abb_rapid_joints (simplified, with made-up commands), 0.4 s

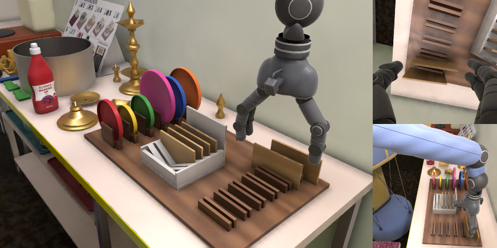R joints 112 18 -126 86 -62 23 27, 870 -94 107, -1 0 -100, -64 76 0, 129, tips 0 -77 177, 15 75 178, -15 75 178. Torso joints 556. Camera 580 -655 471, 16 87 -47, 98 -18 0
MoveAbsJ [111.7,17.8,-126.4,85.6,-62.4,22.7,26.6], v10, fine, tool0;
g_MoveTo 129.3;
Set_thumb [0.0,-76.9,176.7];
Set_index [15.2,74.6,178.3];
Set_middle [-15.2,75.1,177.8];
Set_torso [556.4];

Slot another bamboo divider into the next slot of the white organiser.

MoveAbsJ [109.5,17.6,-126.6,85.0,-61.5,21.0,26.6], v80, fine, tool0;
g_MoveTo 110.2;
Set_thumb [0.0,-64.8,176.9];
Set_index [15.2,63.4,178.5];
Set_middle [-15.2,62.1,177.9];
